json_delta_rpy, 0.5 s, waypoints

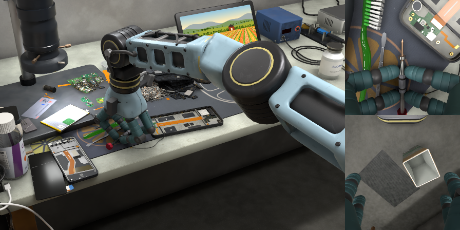R 411 2 61, 0 0 -100, 0 100 0, 112, tips 19 -66 131, 19 66 131, -19 66 131, -19 -66 131. L 399 724 -6, 2 6 -100, -29 -96 -6, 5, tips 19 10 108, 19 -11 109, -19 -11 109, -19 10 108. Camera -311 407 555, 81 24 -54, 29 -96 1

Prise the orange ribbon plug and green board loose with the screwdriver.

{"right": {"position": {"x": 0.2, "y": 0.6, "z": 0.1}}, "left": {"position": {"x": 0.3, "y": 1.2, "z": -2.4}, "rotation": {"roll": 0.0, "pitch": 0.1, "yaw": 0.0}, "grip": 0.00, "thumb": {"thumb_x": 0.0, "thumb_y": -10.9, "thumb_z": -7.4}, "index": {"index_x": 0.0, "index_y": 17.0, "index_z": -13.4}, "middle": {"middle_x": 0.0, "middle_y": 16.9, "middle_z": -13.5}, "ring": {"ring_x": 0.0, "ring_y": -16.5, "ring_z": -12.3}}}
